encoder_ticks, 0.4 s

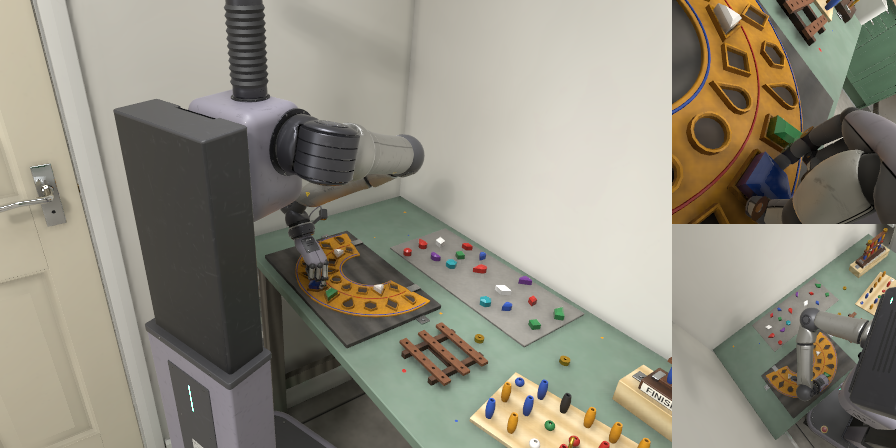R joints 75 3 54 110 88 89 42, 213 -15 794, -1 0 -100, -35 -94 1, 15, tips 13 20 104, 13 58 105, 6 37 53, -9 36 47. Torso joints 831. Base. Camera -570 -684 1527, 69 54 -49, 62 -78 1
2905,2086,2660,3301,3049,3059,2530,15,13,20,104,13,58,105,6,37,53,-9,36,47,831,0,0,2048

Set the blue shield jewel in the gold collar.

2904,2087,2658,3300,3048,3057,2528,20,13,16,105,13,62,105,6,37,54,-9,36,48,831,0,0,2048
